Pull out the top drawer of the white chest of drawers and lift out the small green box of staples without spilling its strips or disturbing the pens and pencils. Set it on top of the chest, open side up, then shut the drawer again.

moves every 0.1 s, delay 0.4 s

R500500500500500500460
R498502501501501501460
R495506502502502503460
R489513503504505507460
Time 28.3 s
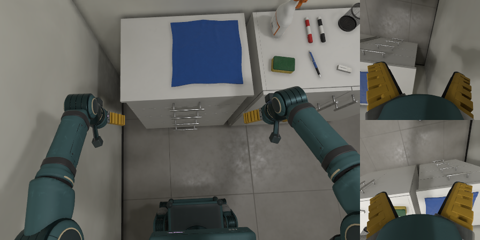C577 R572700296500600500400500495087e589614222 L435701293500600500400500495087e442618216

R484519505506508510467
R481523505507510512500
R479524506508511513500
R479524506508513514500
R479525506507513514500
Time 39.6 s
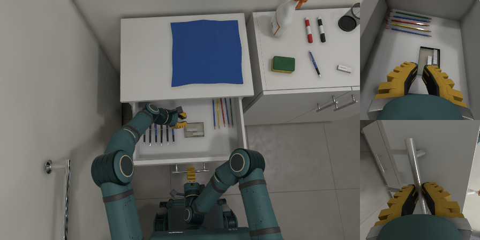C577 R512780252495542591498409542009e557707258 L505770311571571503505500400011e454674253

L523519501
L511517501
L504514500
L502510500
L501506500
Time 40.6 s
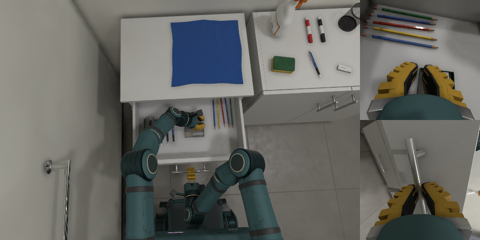C577 R512780252495542591498409542009e557707258 L525787312571571503505500400011e469692256

hold
hold
L500503499500500500493
hold
L500503499500500500493
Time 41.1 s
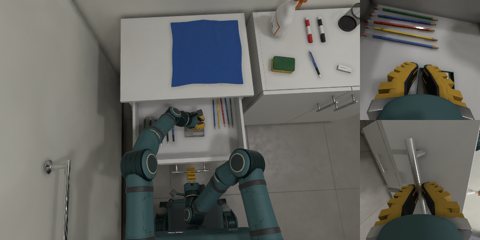C577 R512780252495542591498409542009e557707258 L525787312571571503505500400010e468692256

hold
hold
L500503499500500500495
L500503499500500501495
L500504499500500501494
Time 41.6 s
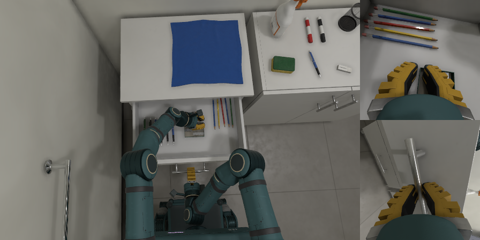C577 R512780252495542591498409542009e557707258 L525787312571570504505500400011e468692256

hold
L499503499
hold
L499502499
L499499499
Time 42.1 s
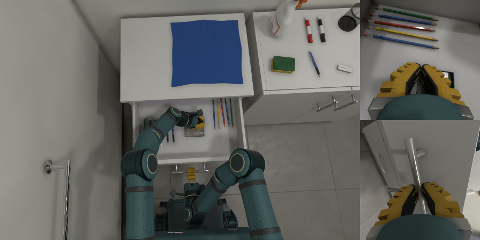C577 R512780252495542591498409542009e557707258 L525787312571571504506500400000e469691256

L499492499
L500484500
L500479500
L500478499
L500481499
L500486500
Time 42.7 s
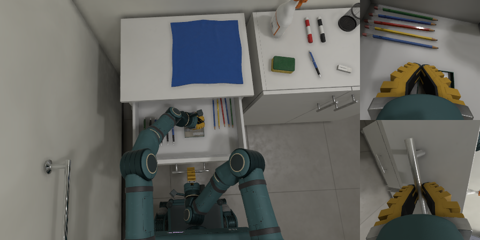C577 R512780252495542591498409542009e557707258 L525786312570571504506500400000e468690256

L500493500
hold
hold
L500500500
hold
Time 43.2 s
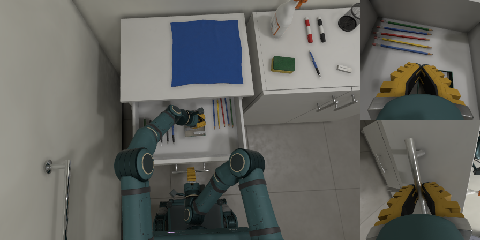C577 R512780252495542591498409542009e557707258 L525776311570571504506500400000e467681256

L499498500
L497496500500498500500
L493492499500495500500
L489487499500492500500
L484480499500489500500
L480474498500485500500
L476470498500483500500
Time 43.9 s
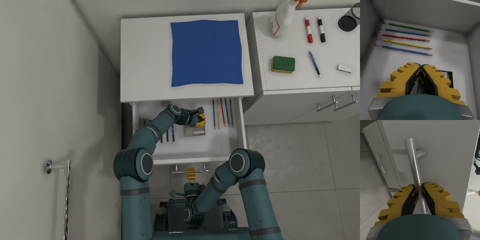C577 R512780252495542591498409542009e557707258 L525775311570571504506500400000e466679256

L474468498500482499500
L473467498500481499500
L473467498500481500500
L473469502500480500500
L473473506499481500500
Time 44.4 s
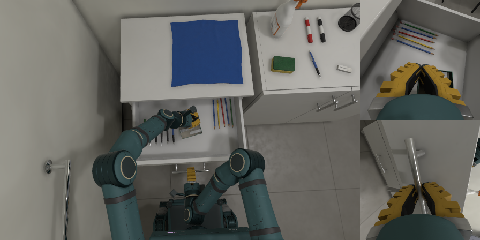C577 R512780252495542591498409542009e557707258 L517765311568571518526500403000e454666252

L470477511500481500500
L468480516500480500500
L467485522500480500500
L466489528500480500500
L464494534500480500500
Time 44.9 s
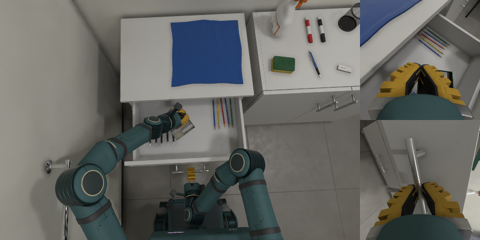C577 R512780252495542591498409542009e557707258 L502747311557571542560500420000e438653242

L463498538500481500500
L463501542500480500500
L464502542500481501500
L465503540500482501500
L469501537501483501500
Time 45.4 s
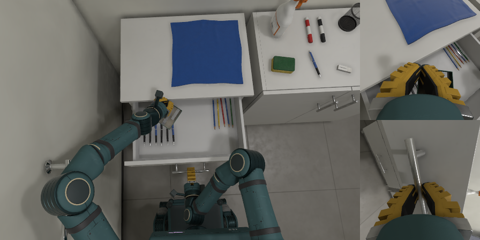C577 R512780252495542591498409542009e557707258 L484740323538571559584499446000e433651238

L470501536501484500500e549510519
L469501536500484500500e550520519
L469501537500484501500e546531518
L474506532500486501500e534538514
L481511524501489501500e520539512
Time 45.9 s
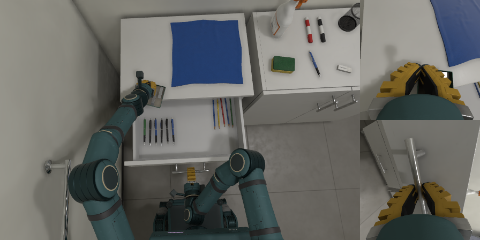C577 R512780252495542591498409542009e557707258 L465741344516571568597499477000e450652247

L490516513501493501500
L496516506
L499514501
L499512500
L500507500
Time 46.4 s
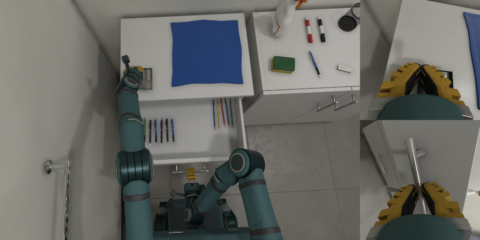C577 R512780252495542591498409542009e557707258 L451743361499571570600500502000e470668255

hold
hold
R500501499500500500530 L500500499500500500510
L500501500500500500503
L500501500
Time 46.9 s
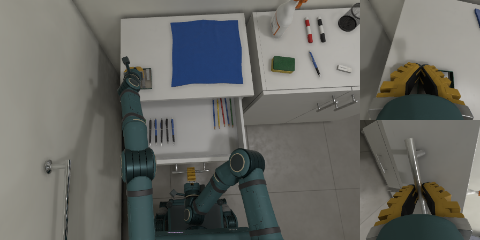C577 R512780252495542591498409542009e557707258 L450750363496570571600500505000e470675256

R500501499499500500500
hold
hold
L500500500
L500496500
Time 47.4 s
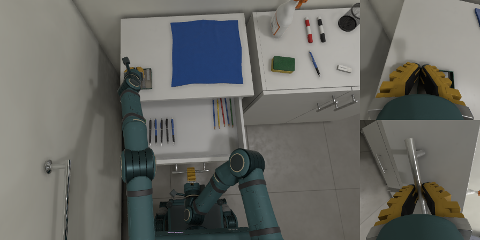C577 R512780252495542591498409542009e557707258 L450750362496570571600500505002e470675256

L500491499
L501483496
L501477491
L500473486
L500476481
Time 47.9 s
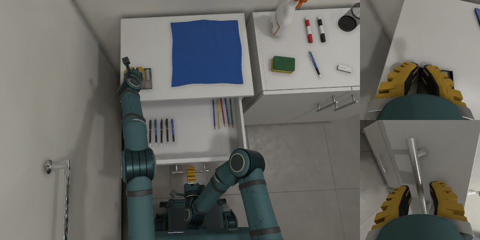C577 R512781252495542590498409542037e557707258 L450750362496570571600500505010e470674256

L501481484
L501488489
L501495494
hold
hold
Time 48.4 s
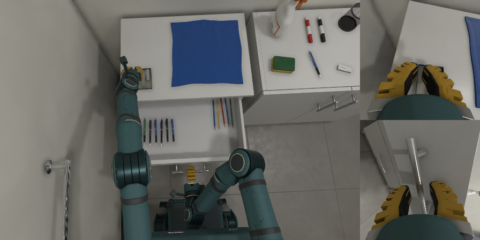C577 R512781252495542590498409542037e557707258 L450738357496570571600500505010e468659253

hold
R500500504 L500498495500500500526
R499500508 L500496488
R499500514 L500492477
R499500520 L501490467499500500500
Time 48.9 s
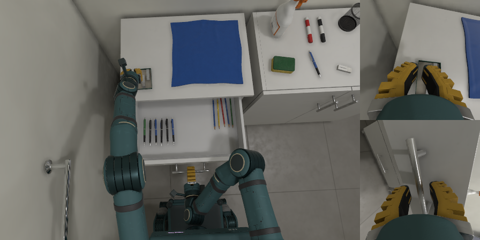C577 R512781252495542590498409542037e557707258 L450735354496570571600500505010e466653250

R498499528 L502487462
R498499538 L503487460
R497500545 L502487461
R497499550 L502488463
R497499552 L502492473
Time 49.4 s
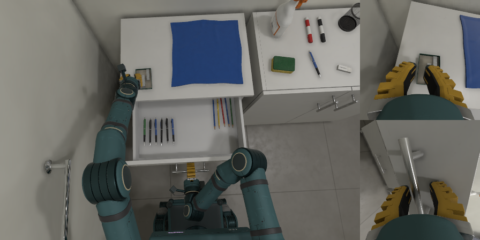C577 R512781257495542590498409542037e558705259 L451732345496571571600500505028e456644245

R497499553 L500496483
R497499553 L499499492
R497499552 L500500497
R497500551
R497500552
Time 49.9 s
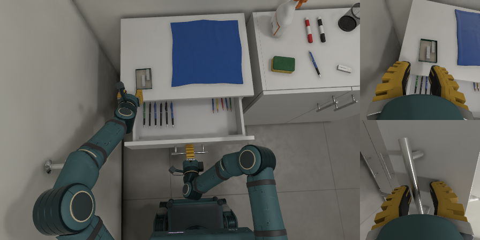C577 R510781280495542591498409542037e563697261 L452725326496571571600501505037e439633231

R497500548
R498500544
R498500536
R498500529
R499500522
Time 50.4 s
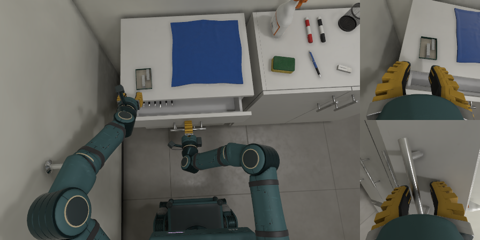C577 R509781307495542591498409542038e564694261 L452725323496571570600500505037e439632230

R499500518
R499500513
R499500509
hold
hold
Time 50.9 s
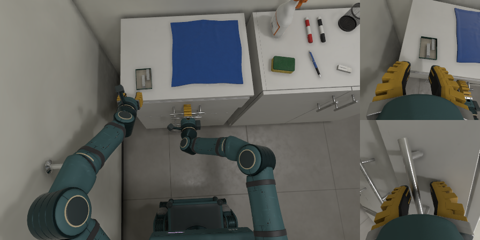C577 R508781324495542591498409542038e561696261 L452725324496571570600500505037e439632230

hold
hold
R500498496
R501496486
R502494470
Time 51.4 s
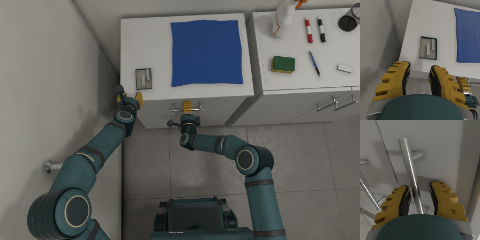C577 R508781329495542591498409542038e560697261 L452725324496571570600500505037e439632230

R503492457
R503491451
R503491453
R502493463
R502496476
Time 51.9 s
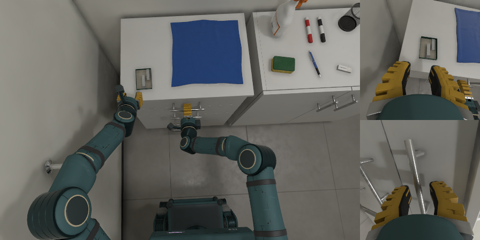C577 R508779323495542590498409542037e562694261 L452725324496571570600500505037e439632230

R501499488
hold
hold
hold
hold
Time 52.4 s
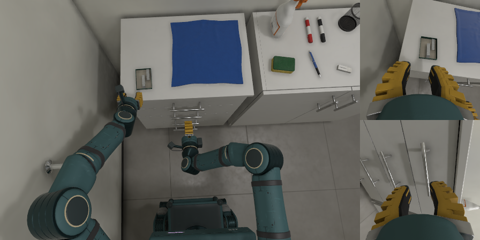C577 R509775302495542590498409542037e565689261 L452725324496571570600500505037e439632230

hold
hold
hold
hold
hold
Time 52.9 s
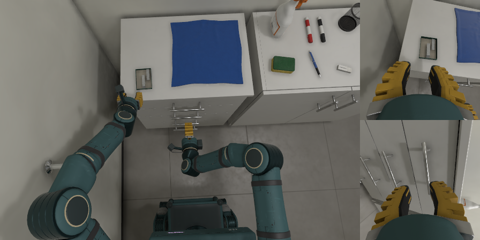C577 R509775301495542590498409542037e565689261 L452725324496571570600500505037e439632230

hold
hold
hold
hold
hold
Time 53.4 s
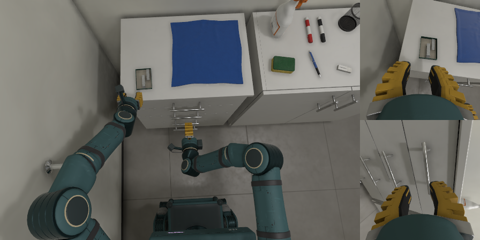C577 R509775301495542590498409542037e565689261 L452725324496571570600500505037e439632230

done
